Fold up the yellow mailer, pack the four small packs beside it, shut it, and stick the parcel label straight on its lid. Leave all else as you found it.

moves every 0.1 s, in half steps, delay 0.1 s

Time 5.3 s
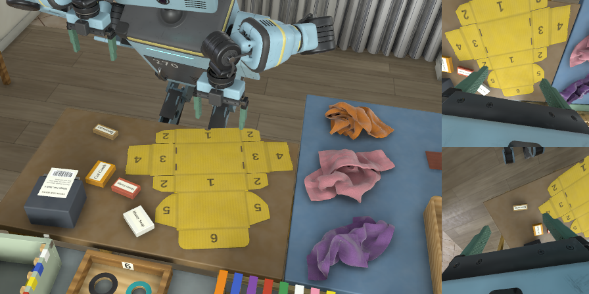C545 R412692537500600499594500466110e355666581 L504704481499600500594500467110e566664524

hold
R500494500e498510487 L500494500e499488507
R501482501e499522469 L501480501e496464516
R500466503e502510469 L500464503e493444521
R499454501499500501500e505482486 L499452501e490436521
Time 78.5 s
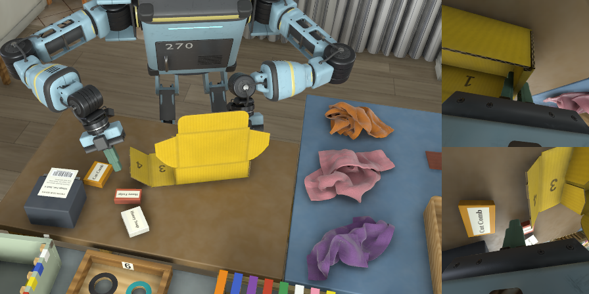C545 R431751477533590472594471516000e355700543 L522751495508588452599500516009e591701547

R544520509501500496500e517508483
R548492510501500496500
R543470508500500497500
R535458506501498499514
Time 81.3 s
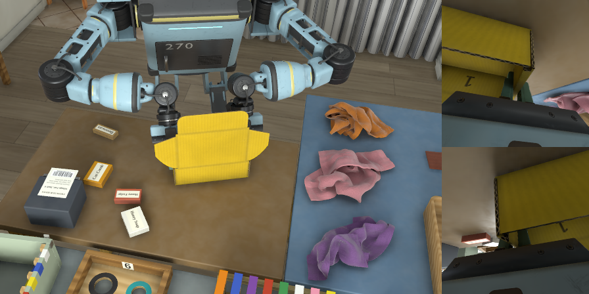C545 R470754483511580441598500518010e388703521 L522751494508587452599500516009e591701547

hold
R494502494496502507506 L506500494493500490506
R494498492493502516500 L507500487483502481500
R496492493490500519500 L507500484478502476500
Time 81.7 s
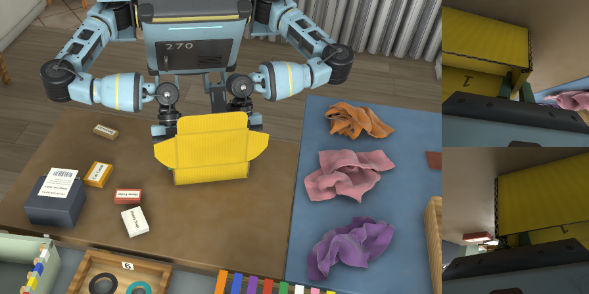C545 R470753483507579439598504517016e389703521 L522751494512585449599496516016e590701546

R497492494490500519500e524486490 L508502486480500478500
R497502497493500513500e518490493 L507508493487500485500
R499512499 L506516497
R497520500 L506524500
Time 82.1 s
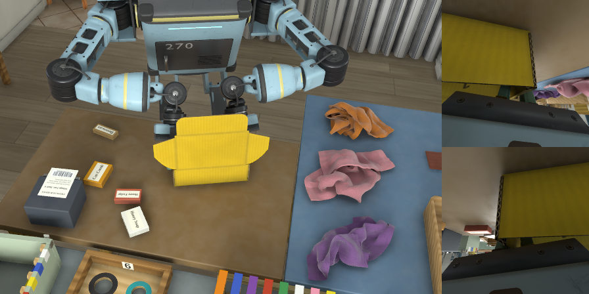C545 R470753482499576435597516517017e394701519 L523751491521576438598485516017e586701544

R497530500 L506528500
R497536500 L506526500
R500542500
hold
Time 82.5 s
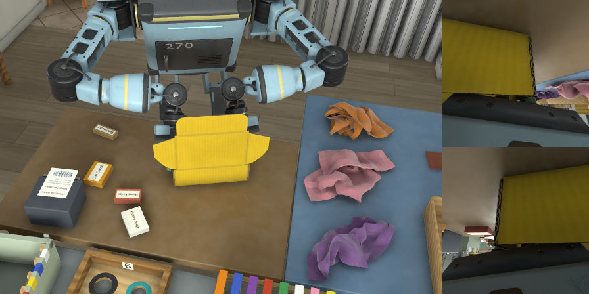C545 R470754482498576435598515516018e394702519 L523752491521575438598486515018e586702544

R499538499
hold
hold
R499536499496498501500
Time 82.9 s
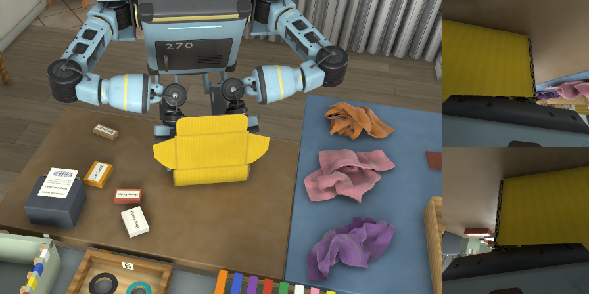C545 R470754483499577437598515516017e394702519 L523753491521576438598486515017e586702544

hold
hold
R500520503506498494504 L504528499e493504496
R500508508518500487509 L504538499
R502492510521500484500
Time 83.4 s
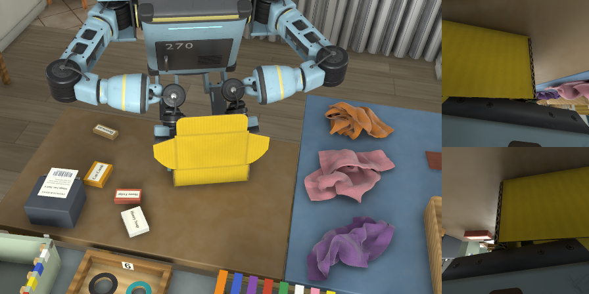C545 R470755484501582442598511517024e393702519 L523753491520576438598486515018e586702544

R502478510520500486500 L506534500503496497503
R503480506513500490500 L503520503509496506500
L500506508516496515505
L497488509517496519500
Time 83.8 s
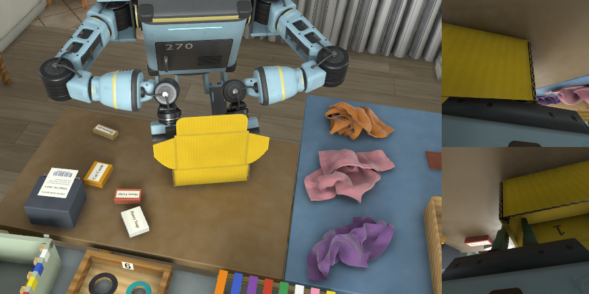C545 R470752486508588453599500517026e389701520 L523754492518581444598489516026e587702544

L496476510516496521500
L496480507510498515500
hold
hold
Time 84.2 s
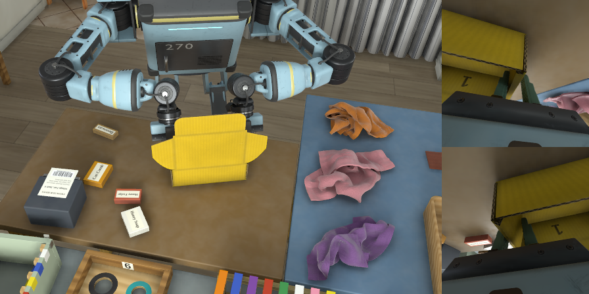C545 R470752485508588453599500517026e389701520 L522751494508588452599500517026e591701547

hold
R497508483486502497490e494502503
R492514470472504495490e487512507 L500496500501500501500
R493512479479502496484e492510506 L496474499507502504500
R497506492 L490452499513504510500
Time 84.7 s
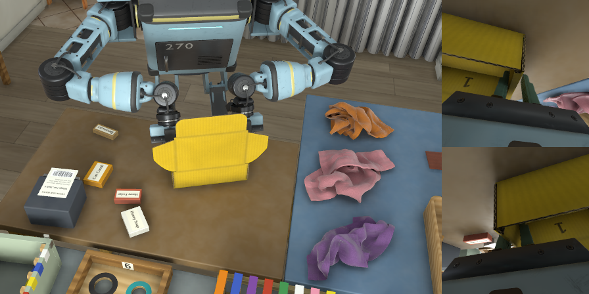C545 R469753482509582443599500515016e388702521 L522751494508588453599500517026e591700547

L493448499519504515500
R500502500499500501507 L499452499523502517500
R499500499494500509500 L500454500523502517500
R496496496492500514500 L499458501521502515500e504478501
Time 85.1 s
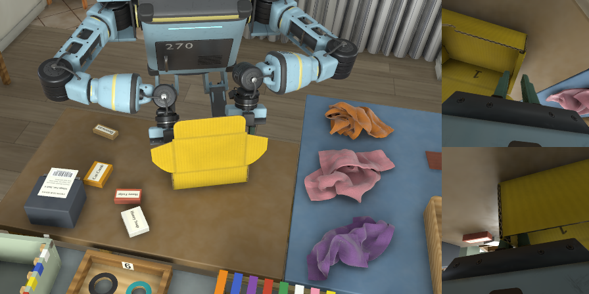C545 R469754481509580441599500515016e388702521 L521740494498594465599508515026e592696547

R496492496490500519497 L500474503513502510500
R497492497490500519500 L500490500
R500494497495500511492
hold
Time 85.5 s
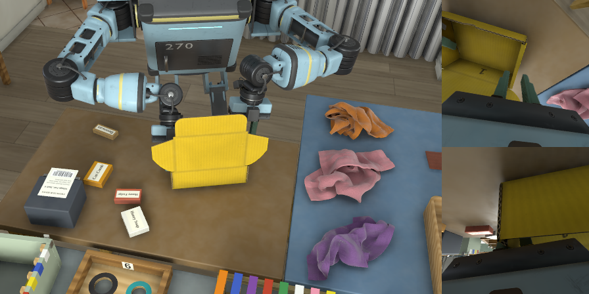C545 R468752480500576436598513515015e392701519 L521734494490596474598514515026e592693547

R496504499499502504503
hold
hold
hold
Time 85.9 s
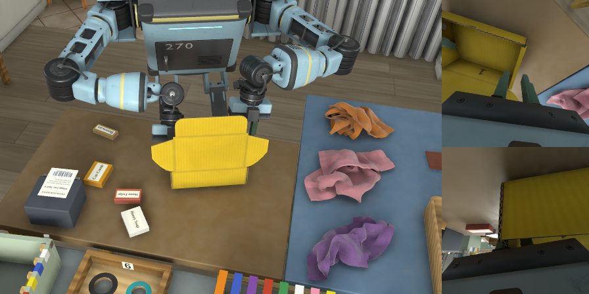C545 R468752480499576435598514515016e393701519 L521734494490596474598514515026e592693547

R500510500
R500520500
R500524500
R499530501
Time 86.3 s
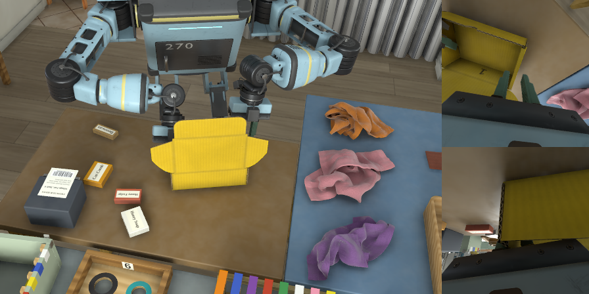C545 R468753480498576435598515515016e393701519 L521734494490596474598514515026e592693547

R499538501
R499542501
R499542501
hold
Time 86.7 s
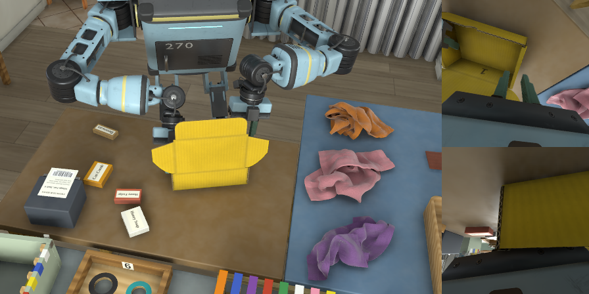C545 R468755480498576436598515514017e393703519 L521734495490596474598514515026e592693547

R497538500496498501500
hold
hold
R500520500500500497510e496504501
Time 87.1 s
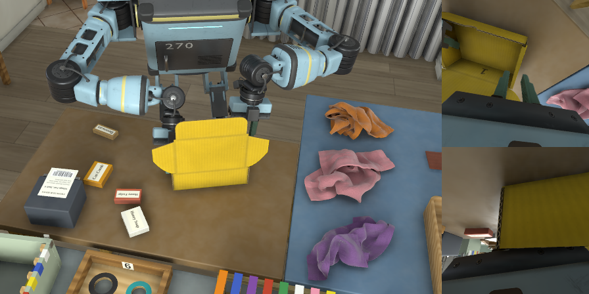C545 R468755480498578437598515515017e393703519 L521734495490596474598514515026e592693547

R501504501508500491500e489496503
R501486501517502486500
R503470503522504480500
R504476504517502486500
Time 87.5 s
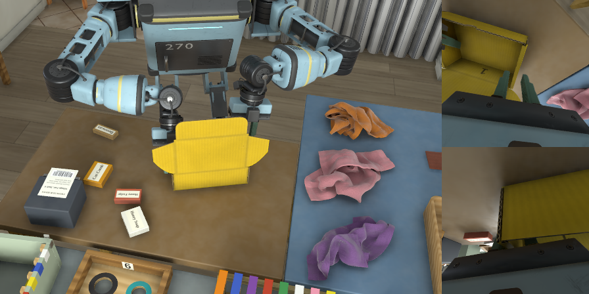C545 R469755481502584446598508516027e391701520 L521734494490596474598514515026e592693547

R503490500
R501498499
hold
hold
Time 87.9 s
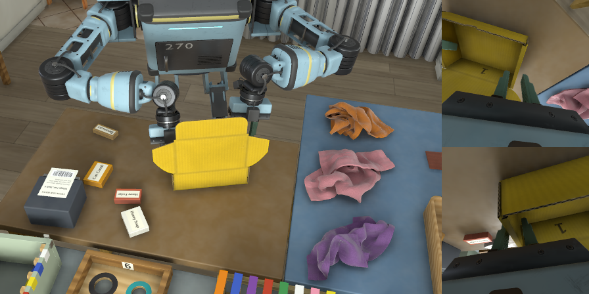C545 R469751482507588453599500515027e389700520 L521734494490596474598514515026e592693547

hold
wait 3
R496456504510498496500 L531492508496498510500
R489416509518500493506e477454503 L564482514492498520500
R472420509518504493500e473454508 L580478518491498524500
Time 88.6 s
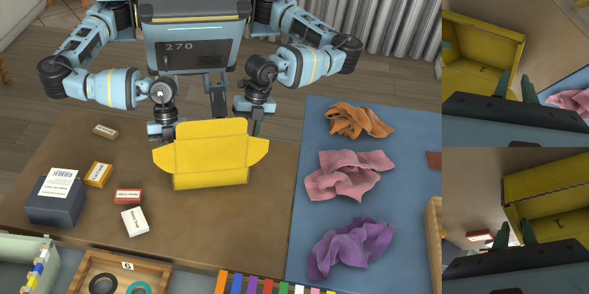C545 R468745482509590457599497515027e388699520 L525733495486595472597519515026e595693550

R448452505517510497516 L577478518491498524500
R421484496514518500500 L574478518490498521500
R402502492511522503510 L568480516492498520500
R398510493509524503500 L543488511496498513500
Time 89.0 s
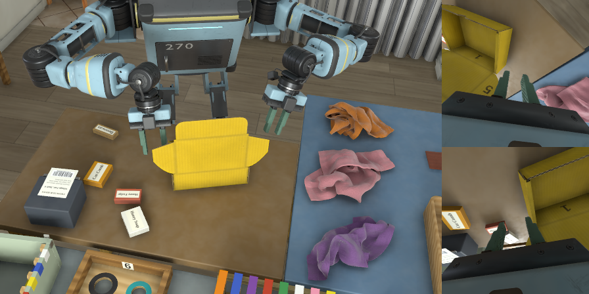C545 R457736483508594466600494507043e380692524 L540728499472590466593535515026e612695569

R398510493507524504510e441496538 L514496503
R397514492509524506500e447494538
R397512492510524504510e453498538 L499500499500500500500
R397510492509524503500e451500542
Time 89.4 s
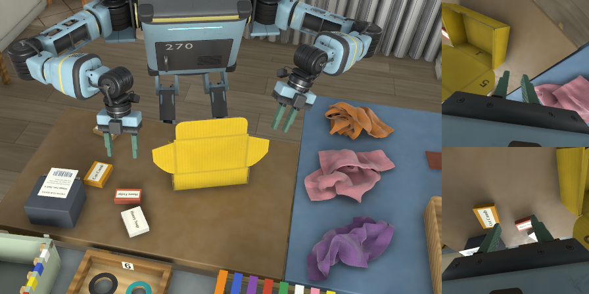C545 R435738481500596471599497488063e367692532 L545727500467587464590540515026e616696575

R404510493507522504500e458500538
R441508495504514504500 Le500496500
hold
hold
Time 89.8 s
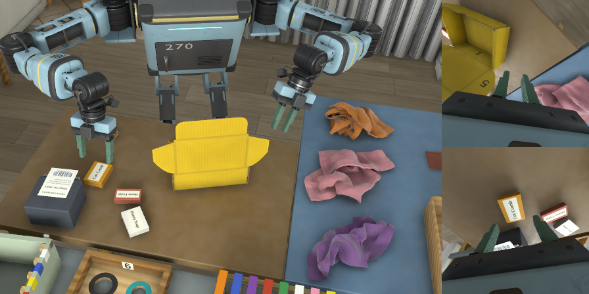C545 R415740479494597477596500473073e358692539 L545726500467587464590541514026e616696575

hold
hold
hold
R496530501
R492558503
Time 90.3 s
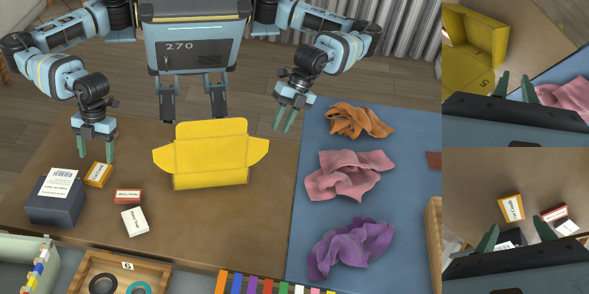C545 R416741480493597477596500473073e358692539 L545727500467587464590541515026e616695575

R492560503
R497546500
R500540500
R500536500500500500497
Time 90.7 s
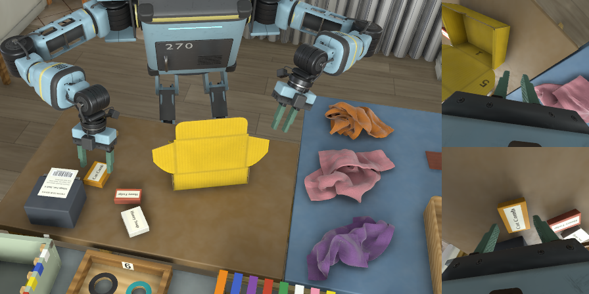C545 R414752480493597477596501473073e358696540 L545727500467587464590541515026e616695575

R500524500
R500510500
hold
hold
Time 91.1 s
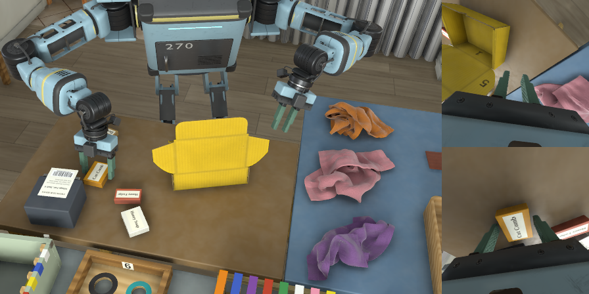C545 R414757480493597477596501473073e358699540 L545727500467587464590541515026e616695575

R500500500501500499497
hold
R500500500500500500497
hold
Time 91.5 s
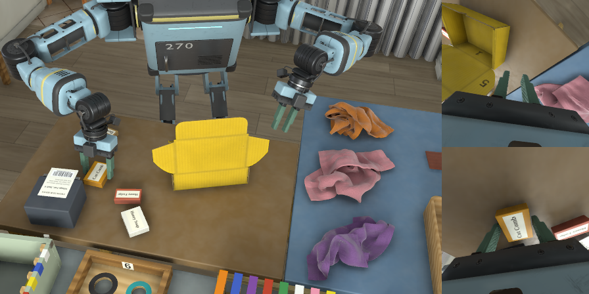C545 R414757480494597477596500473067e358699540 L545727500467587464590541515026e616695575

R500500500500500500497
hold
R500500500500500500497
hold
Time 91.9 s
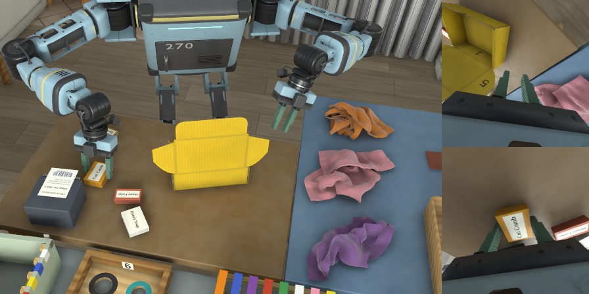C545 R414757480494597477596500473061e358699540 L545727500467587464590541515026e616695575

R500500500500500500497
hold
R500500500500500500497
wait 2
R504460501500500500497
R510422501500498500500
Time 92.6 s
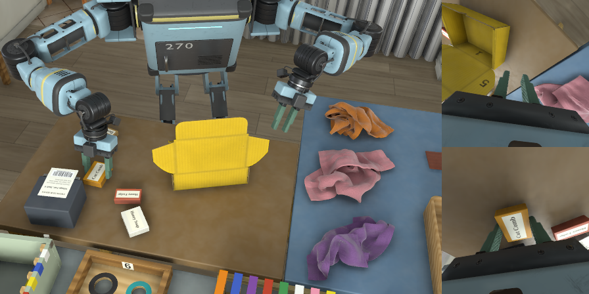C545 R414757480494597477596500473056e358699540 L545727500467587464590541515026e616695575

R531420502500494500500
R555442506500490500500e529476470
R579464507500484500500e540480461
R598476508500482500500
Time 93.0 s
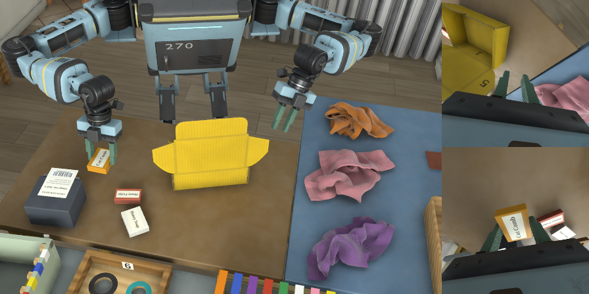C545 R421742481495597477597500477056e361694537 L545727500467587464590541515026e616695575

R606482508500480500500
R608484509500480500500
R606484511500480500500
R605484509499480499500e578488459
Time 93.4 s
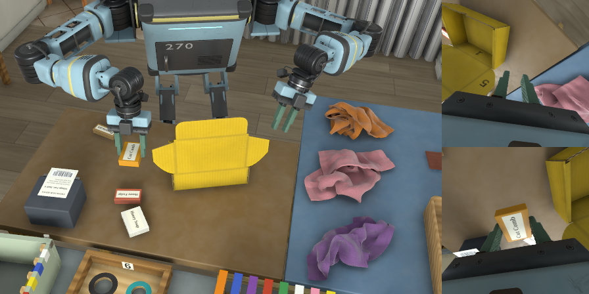C545 R444738483498597477600500492056e375692526 L545727500467587464590541515026e616695575

R606484508499480499500e583484463
R605484509500480500500
R602488509500480500500
R592502508500484500500
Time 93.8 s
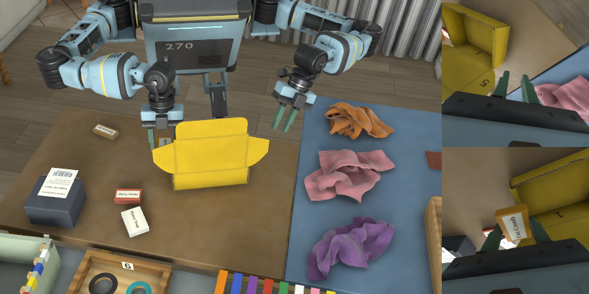C545 R467734485502597476600500507056e393690518 L545727500467587464590541515026e616695575

R569532503499490499500
R542564499e537528494
R517582497e511536500
R503584497e503542503
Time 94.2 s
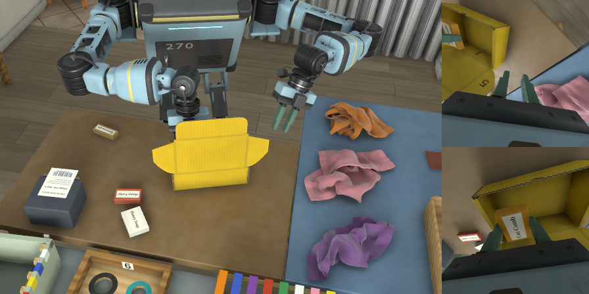C545 R483741486503597476599500515056e406693515 L546727500467587464590541515026e616695575

R500566500e500534503
R500546503
R500522500
hold
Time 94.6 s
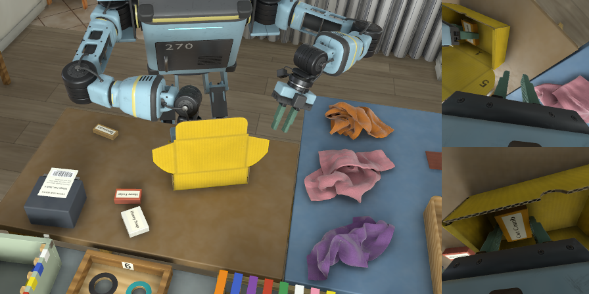C545 R483756485504597476599500515056e406701516 L545727500467587464590541515026e616696575

hold
hold
R500500500500500500509
hold
hold
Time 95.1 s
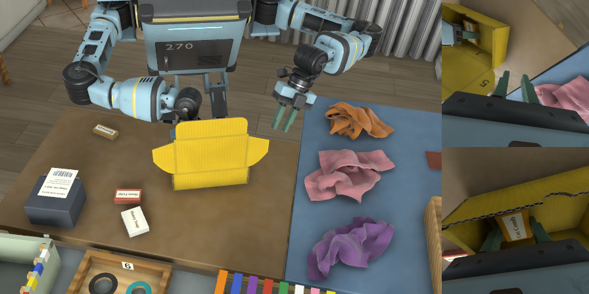C545 R483757485504597476599500515063e406701516 L545727500467587464590541515026e616696575

hold
R500484500
R500454500
R497426503
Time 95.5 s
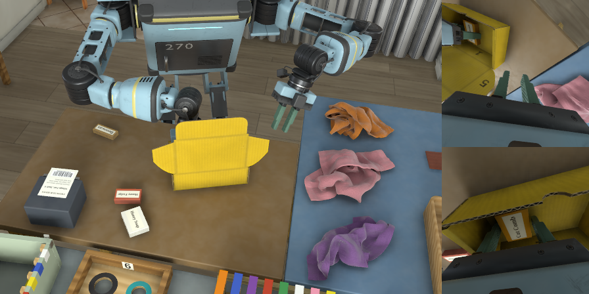C545 R483756485504597476599500515065e406700516 L545727500467587464590541515026e616696575

R496410507
R479420505501498501500e483454500
R450442499
R423468493500498500504
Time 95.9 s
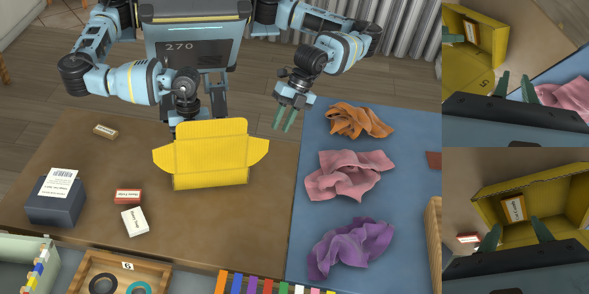C545 R481738486504597476599500516065e404692516 L546727500467587464590541515026e616696575

R404488488500496500500
R395498485500496500500
R392502485500496500500e412500537
R401502479500494500500e421496538
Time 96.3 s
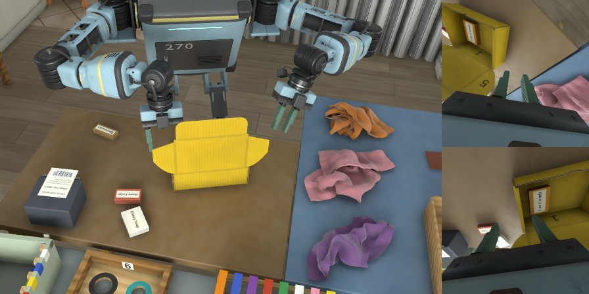C545 R462734484504597476598500518069e387691520 L545727500467587464590541515026e616696575

R412502468500492500500e440500534
R433506449500490500500e466504520
R456508424500486500500e494504503
R479512410500484500500e522502485
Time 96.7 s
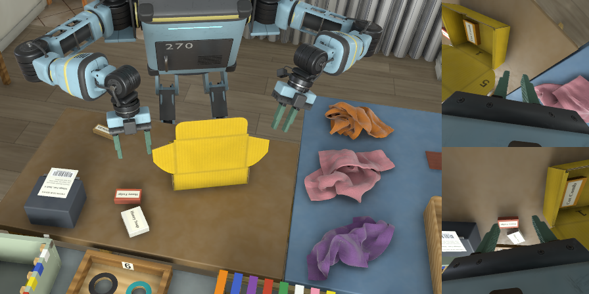C545 R444734478506597477597500523069e373691527 L545727500467587464590541515026e616695575

R497512402499484501500
R512512404497486500500
R524516409499488499500
R530516415499490501500
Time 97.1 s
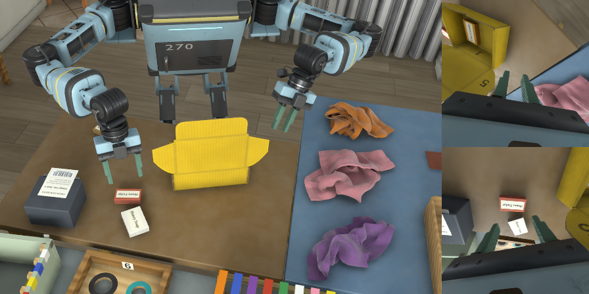C545 R440737456509597478593500536069e382692522 L545727500467587464590541515026e616696575

R534516422499490501500
R531514433497492500500
R519508463
hold
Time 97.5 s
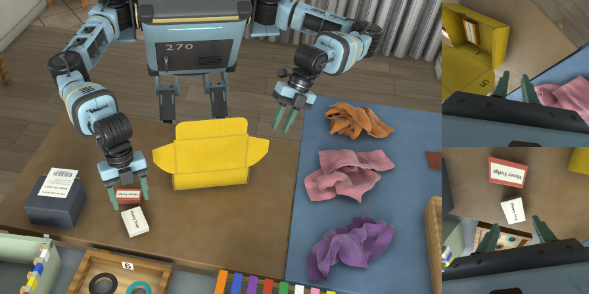C545 R446741441510597479591500542069e401693516 L545727500467587464590541515026e616696575

hold
R501500501500500500500 L500500500
hold
hold
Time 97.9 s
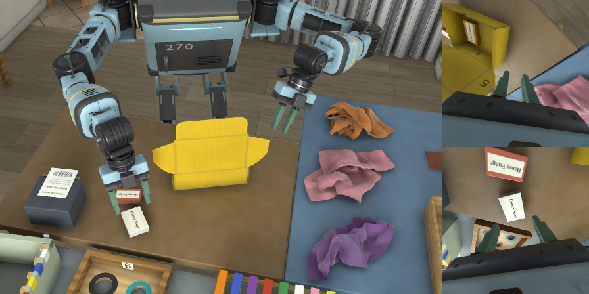C545 R447741438510597478590500543069e402693516 L545727500467587464590541515026e616696575

hold
R494530500
R490558502e490522504
R492558500
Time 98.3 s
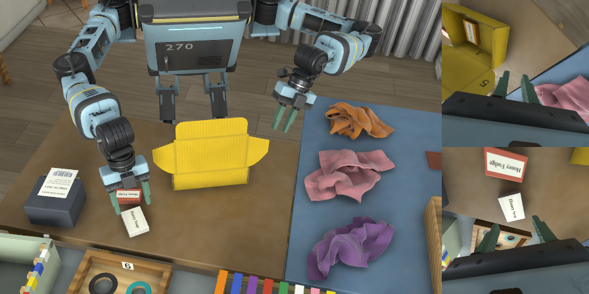C545 R447743438510597478590500543069e402694516 L546727500467587464590541515026e616696575

R497542500
R501538501
R503534500500500500497
R501522499
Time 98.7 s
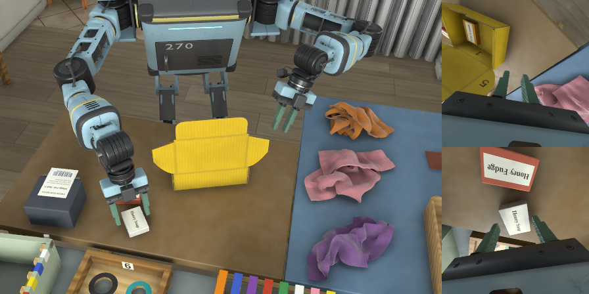C545 R446754438510597479590500543069e402699517 L545727500467587464590541515026e616695575

R500508500500500500497
hold
R497500500500500500497
hold
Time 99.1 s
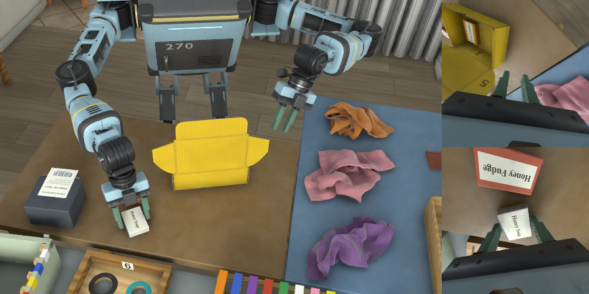C545 R446757438510597479590500543063e402700517 L545727500467587464590541515026e616695575

R500500500500500500497
hold
R500500500500500500497
hold
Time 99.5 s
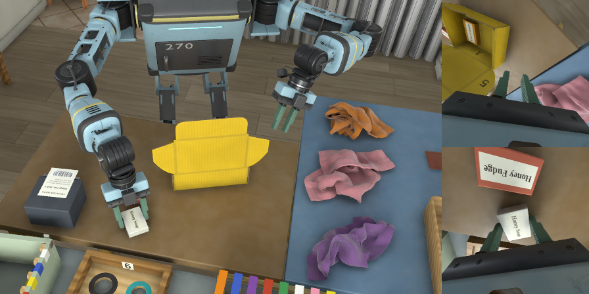C545 R446757438510597479590500543057e402700517 L545727500467587464590541515026e616695575

R500500500500500500497
hold
R500500500500500500497
hold
R500496500
R500466503
R499428507
